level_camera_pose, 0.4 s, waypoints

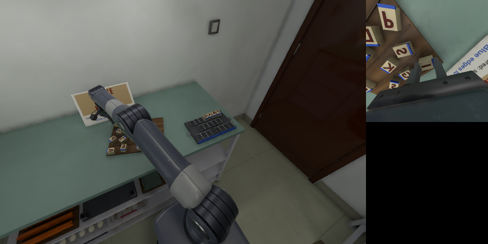R -398 631 586, 2 100 9, -97 0 24, 34. Base. Head -26 47. Camera 1522, 0 73 68, 100 0 0
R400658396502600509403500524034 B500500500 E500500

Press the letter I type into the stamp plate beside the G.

R408647397501600509401500512024 E501500
